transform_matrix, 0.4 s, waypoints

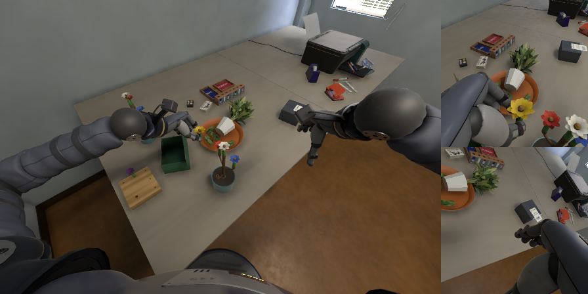R 441 -192 328, 0 0 -100, 100 0 0, 96, tips 15 -12 123, 21 106 124, 4 106 125, -13 107 122, -28 104 102. L 480 121 277, 5 -60 -80, -100 -8 0, 0, tips 15 -35 124, 16 -55 125, 7 -45 63, -10 -43 56, -22 -42 51. Base. Camera 126 8 682, 61 7 -79, 12 -99 0
right matrix: 0.001 1.000 -0.002 0.441 1.000 -0.001 -0.001 -0.192 -0.001 -0.002 -1.000 0.328; gripper: 0.096; thumb: 0.015 -0.012 0.123; index: 0.021 0.106 0.124; middle: 0.004 0.106 0.125; ring: -0.013 0.107 0.122; little: -0.028 0.104 0.102
left matrix: 0.068 -0.997 0.047 0.480 -0.798 -0.083 -0.597 0.121 0.599 0.003 -0.801 0.277; gripper: 0.000; thumb: 0.015 -0.035 0.124; index: 0.016 -0.055 0.125; middle: 0.007 -0.045 0.063; ring: -0.010 -0.043 0.056; little: -0.022 -0.042 0.051
base: 0.000 0.000 0.000

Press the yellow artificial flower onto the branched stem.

right matrix: 0.001 1.000 -0.001 0.440 1.000 -0.001 0.000 -0.192 0.000 -0.001 -1.000 0.328
left matrix: 0.142 -0.984 0.105 0.429 -0.788 -0.176 -0.590 0.075 0.599 0.001 -0.800 0.208; thumb: 0.016 -0.048 0.119; index: 0.018 -0.041 0.120; ring: -0.011 -0.043 0.055; little: -0.022 -0.042 0.052
